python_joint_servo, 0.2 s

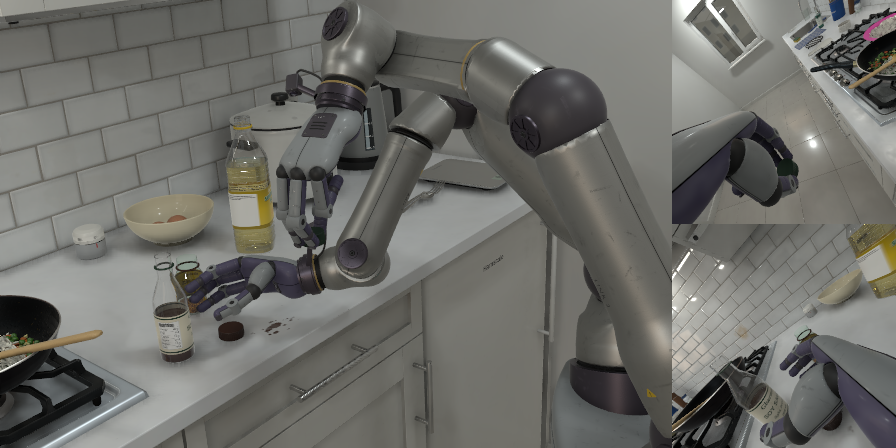R joints -18 39 115 24 -53 49, 654 -105 983, 73 63 -26, 65 -76 0, 80, tips 16 4 136, 27 99 138, 5 100 138, -16 101 134. L joints -50 34 72 -45 107 116, 453 57 1161, 0 0 -100, -36 -93 0, 20, tips 17 -33 136, 24 -70 138, 5 -69 138, -11 -27 71. Camera 286 935 1505, 14 -92 -35, -99 -13 -7
right.servo_j([-0.313, 0.672, 2.003, 0.424, -0.921, 0.863])
right.gripper.move(0.080)
right.move_thumb(0.016, 0.004, 0.136)
right.move_index(0.027, 0.099, 0.138)
right.move_middle(0.005, 0.100, 0.138)
right.move_ring(-0.016, 0.101, 0.134)
left.servo_j([-0.875, 0.600, 1.255, -0.793, 1.876, 2.021])
left.gripper.move(0.020)
left.move_thumb(0.017, -0.033, 0.136)
left.move_index(0.024, -0.070, 0.138)
left.move_middle(0.005, -0.069, 0.138)
left.move_ring(-0.011, -0.027, 0.071)

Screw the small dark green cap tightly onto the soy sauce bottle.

right.servo_j([-0.327, 0.720, 1.903, 0.458, -0.876, 0.826])
right.gripper.move(0.071)
right.move_thumb(0.016, 0.009, 0.136)
right.move_index(0.027, 0.094, 0.138)
right.move_middle(0.005, 0.095, 0.138)
right.move_ring(-0.016, 0.097, 0.134)
left.gripper.move(0.006)
left.move_thumb(0.019, -0.065, 0.123)
left.move_index(0.023, -0.053, 0.132)
left.move_middle(0.005, -0.053, 0.130)
